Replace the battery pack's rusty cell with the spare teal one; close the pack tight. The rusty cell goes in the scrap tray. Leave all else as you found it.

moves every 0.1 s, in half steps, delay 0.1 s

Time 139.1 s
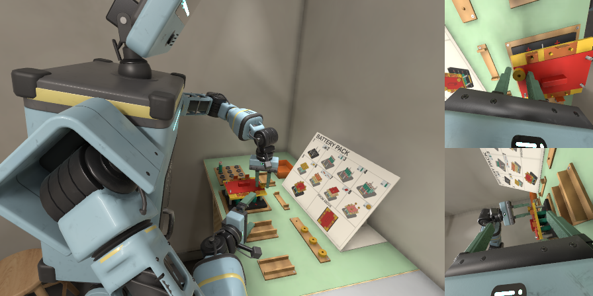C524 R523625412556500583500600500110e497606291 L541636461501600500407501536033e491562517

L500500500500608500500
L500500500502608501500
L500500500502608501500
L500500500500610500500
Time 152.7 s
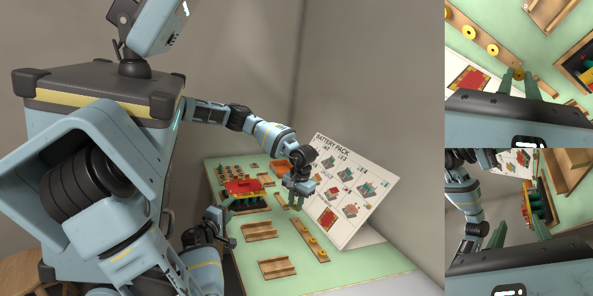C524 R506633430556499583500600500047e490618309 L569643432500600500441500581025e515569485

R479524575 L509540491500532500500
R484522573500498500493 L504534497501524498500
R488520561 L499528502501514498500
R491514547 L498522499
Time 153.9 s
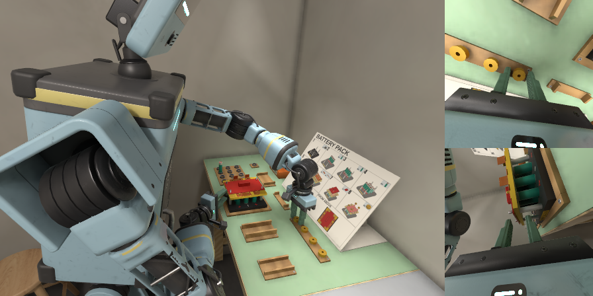C524 R502639457555499583499600501028e484622336 L571654430501600500464500593035e516574479

R526500541e511486544 L500486500
R522500532 L500472500
R512500515 L500468500
R504500505500500500472 L499468497
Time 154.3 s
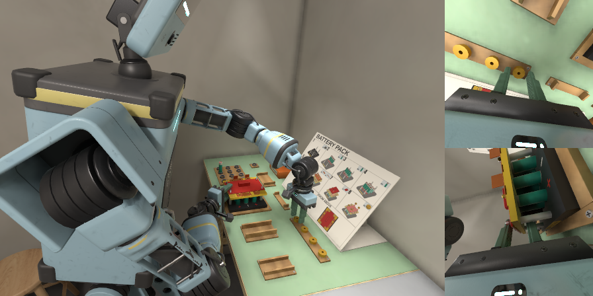C524 R508638466555500583499600501028e486619345 L571651430501600500464500593035e516572480

L500468500
L500470500
L500482500
hold
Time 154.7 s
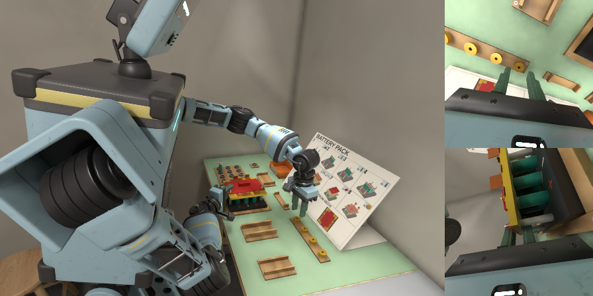C524 R508639467555500583499600501013e486619346 L571645430501600500464500593035e516569482

hold
hold
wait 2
R500490500 L498480504500492500500
R500482500 L496458507500480500500
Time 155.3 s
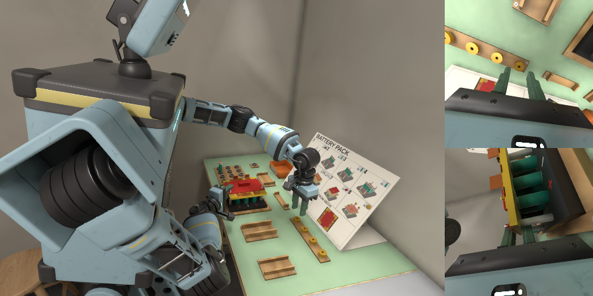C524 R508638467555500583499600501013e486619346 L571644430501600500463500593035e516569482

R500474500 L496438512500472500500
R498470499 L493430514499466502497
R500456500 L491424513500464500500e497458528
R502446496 L487428516500464500500e495458527
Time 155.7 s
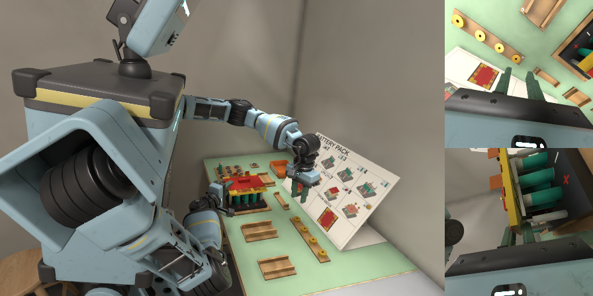C524 R508633467555501583498600501013e487619344 L570630433501600500444501583032e516563486

R506450476 L480440521499464502500
R509464453 L470452527499464502500
R513482432e522498432 L457470534500464500500
R517492421e520496423 L449482541500464500500
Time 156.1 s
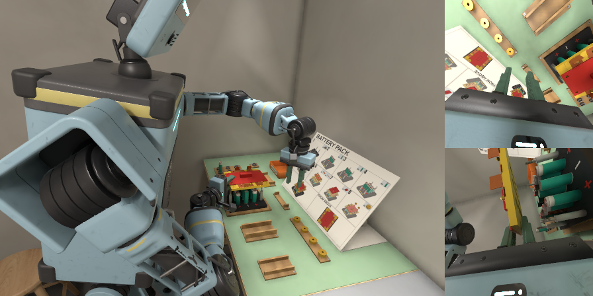C524 R509624459555501583498600500013e491618338 L564617438501600500423501564032e513556494

R517500416e516496418 L443492545500464500500
R517502416e510494417 L437498546499464502497
R517500416e507490418 L435500547499464502500
R517498416e503484416 L436498548500464500500
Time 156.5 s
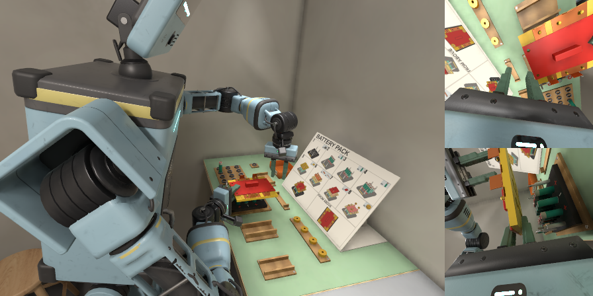C524 R513624441555501583498600500013e494617320 L551616448501600499409501541029e504555507

R515500415e498482418 L435500547502464501500
R516500418e496480421 L435500547501462503500
R514500430e494480434 L436504548499464502500
R511500445e493484449 L438506549499464502500
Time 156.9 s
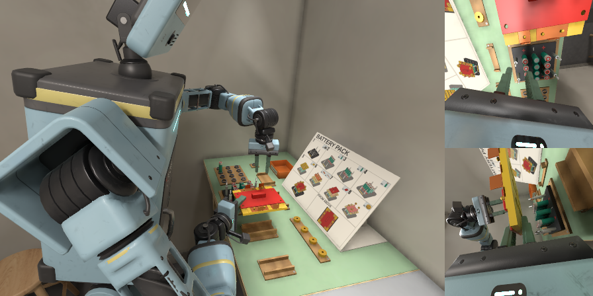C524 R517625423555501583498600501013e495613302 L537616458501600500401501514029e492554518

R506498471e496490473 L441514548500464500497
R502500492 L445524545500466500500
L458524537500472500500
L473522526501480503500
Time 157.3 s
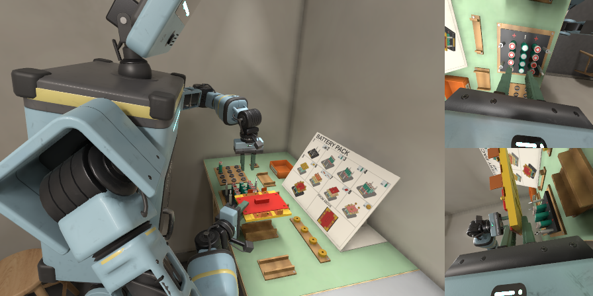C524 R518625418555500583498600501013e494611295 L525619468501600500401501488029e477554527

L486514513501490503500
L495504504500496500500
L500500500
hold
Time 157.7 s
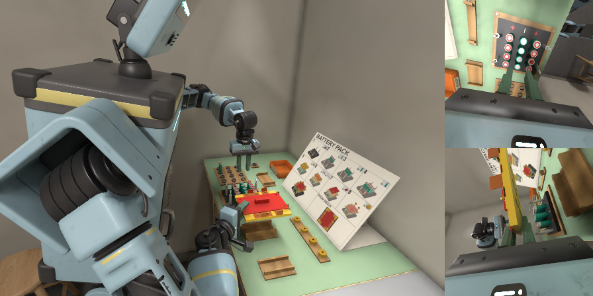C524 R518625418555500583498600501013e494611295 L522622471501600500402501481026e472554529

hold
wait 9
L483518493496500498500
L466540487494500499500
L458558485491500500500
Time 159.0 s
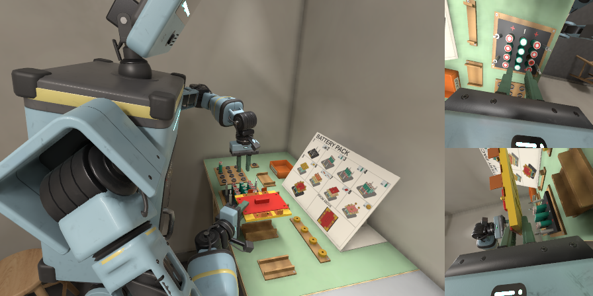C524 R518625418555500583498600501013e494611295 L521623470501600499402501481026e471555529

L462568487489500499500
L475562491492500498500
L491546495495502497500
L499536497
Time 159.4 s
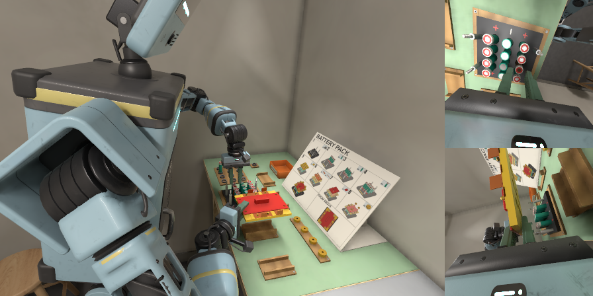C524 R518625418555500583498600501013e494611295 L514637467502600493402500481026e467559530

L500530500
L500518500
hold
hold
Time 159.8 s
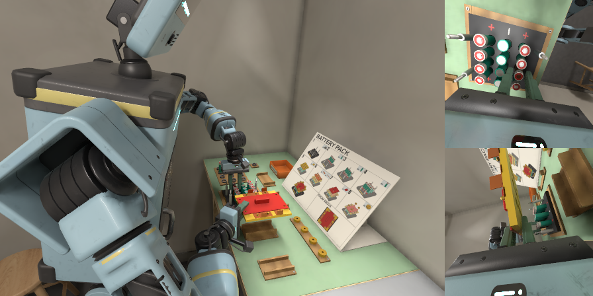C524 R518625418555500583498600501013e494611295 L514643467503600491402501482026e468561529

L499500502500498500482
hold
hold
hold
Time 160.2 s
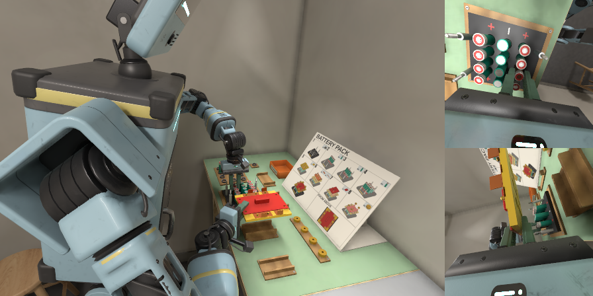C524 R518625418555500583498600501013e494611295 L513643467503600491402501481018e468561529

hold
hold
L500484500
L500464500500498500500
L501440498500492500500
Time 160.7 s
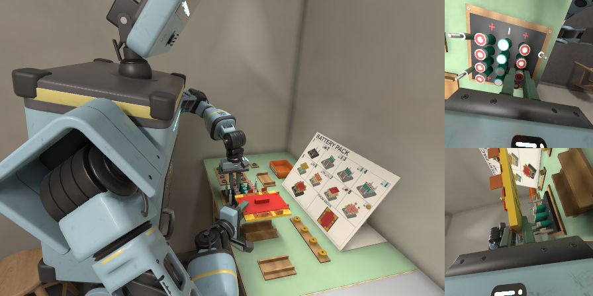C524 R518625418555500583498600501013e494611295 L514641467503600491402501480017e467561529

L502422501500484500500
L506408505499478502500
L511406513499474502500e487464507
L525436526500468500500
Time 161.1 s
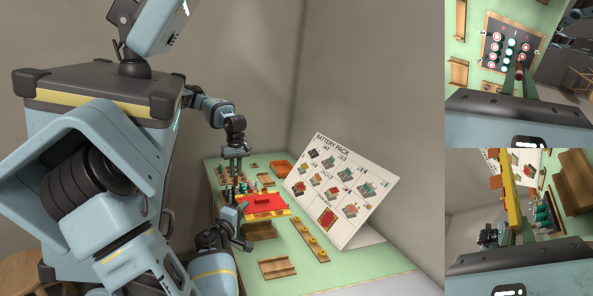C524 R518625418555500583498600501013e494611295 L514623468504600491405501468017e464556531

L539470538500464500500
L551492549500462500500
L555500554500462500500
L556504557500464500500
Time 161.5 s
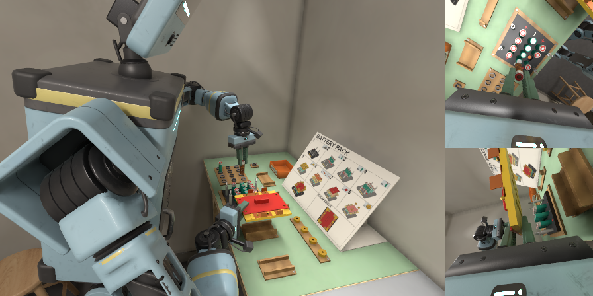C524 R518625418555500583498600501013e494611295 L523617477506600492418500443017e463552532

L556504557500464500500
L556502557502462501500
L556502557503462499500
L557506559501462498500
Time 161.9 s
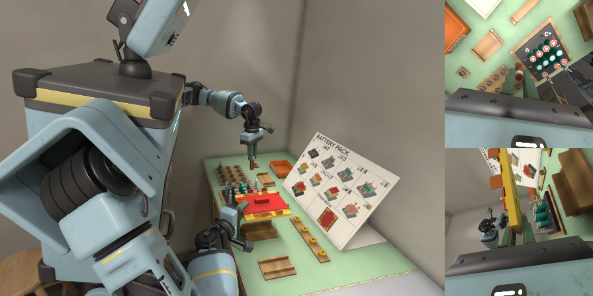C524 R518625418555500583498600501013e494611295 L536617489507600494437500423017e465552531

L558508562501462498500
L563512565501464498500
L568516569500464500500e540502485
L571518571500462500500
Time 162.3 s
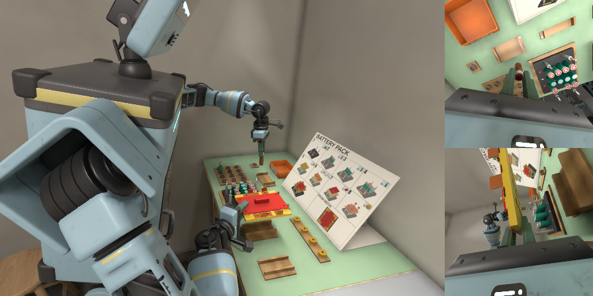C524 R518625418555500583498600501013e494611295 L549620503509600496461500408017e470554530

L573518572501462498500
L570520573503464499500
L569518570503464499500
L563518565501464498500
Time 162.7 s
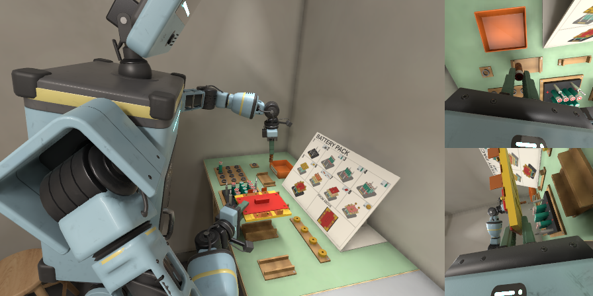C524 R518625418555500583498600501013e494611295 L564624519509600498488499401017e481556524

L558520557501466498500
L543528543502476501500
L526534527502488501500
L513526514
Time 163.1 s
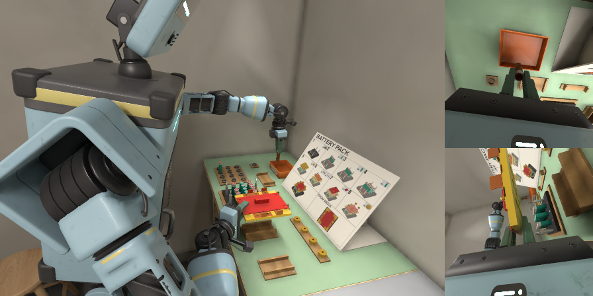C524 R518625418555500583498600501013e494611295 L575629530508600500510499400017e495559514

hold
hold
L500500500
hold
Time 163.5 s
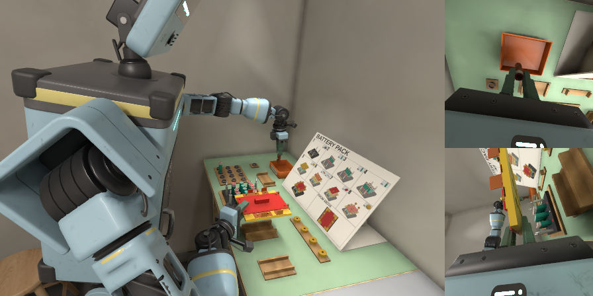C524 R518625418555500583498600501013e494611295 L576631531509600501511500401017e498561511

hold
L500522500
L500544500
L501550498
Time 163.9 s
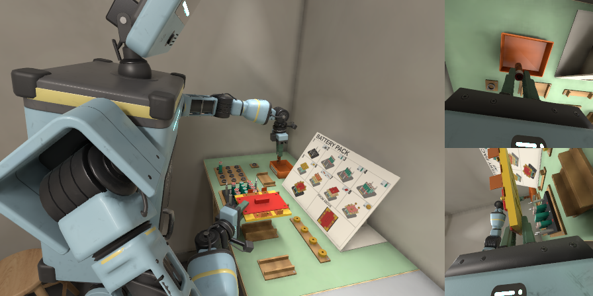C524 R518625418555500583498600501013e494610295 L576635531509600500511499401017e499562510

L503540499
L501532498
L500524500
L500512500
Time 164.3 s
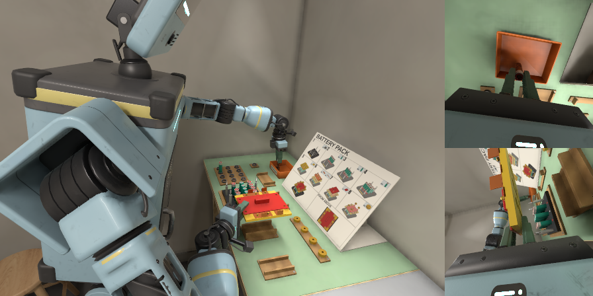C524 R518625418555500583498600501013e494611295 L576643531509600500510500401017e501567506

hold
hold
L500502500500500500519
hold
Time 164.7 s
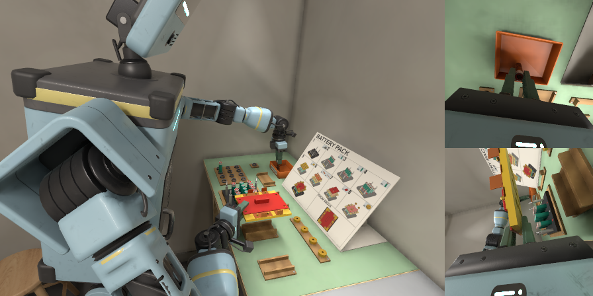C524 R518625418555500583498600501013e494611295 L576644531509600500510499401018e502568505

hold
hold
L500492500
L497470501
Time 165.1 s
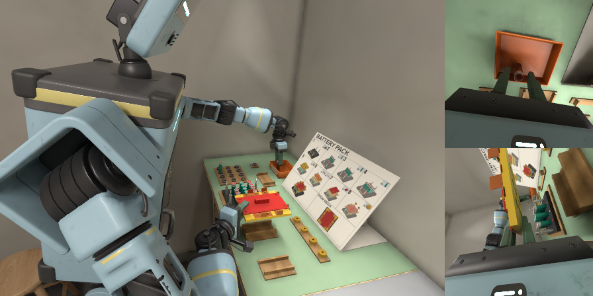C524 R518625418555500583498600501013e494611295 L576644531509600500510499401036e502568505

L493446501
L473434499500506500500
L450438496500514500500
L420460494501522503500
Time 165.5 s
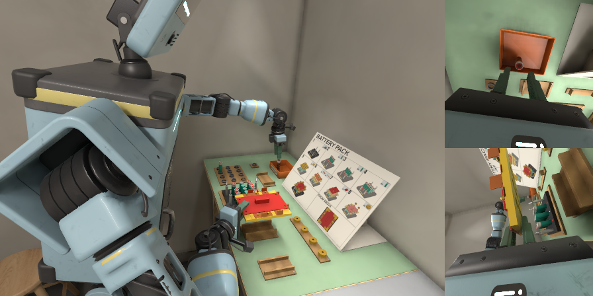C524 R518625418555500583498600501013e494611295 L573633531509600501507500400036e496563513

L400486493500530504500
L391500493500532504500
L391500493500532504500
L389498492500534504500
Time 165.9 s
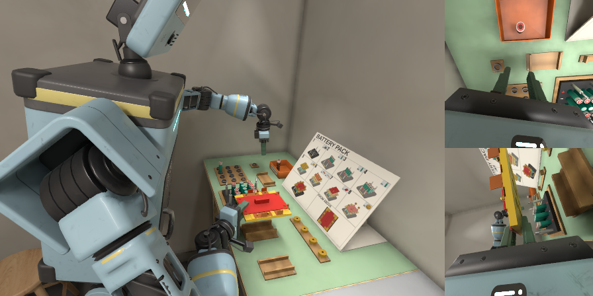C524 R518625418555500583498600501013e494611295 L552629529507600500486501401036e475557527

L389500492500534504500
L391500493500532504500
L391500493500532504500
L391500493500534504500
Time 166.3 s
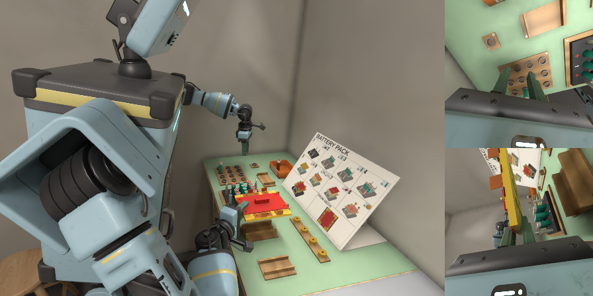C524 R518625418555500583498600501013e494611295 L528629528505600500462502407036e454552534

L391500493500534504500
L395504493499532506500
L406510494500532504500e429480494
L437522496501528503500
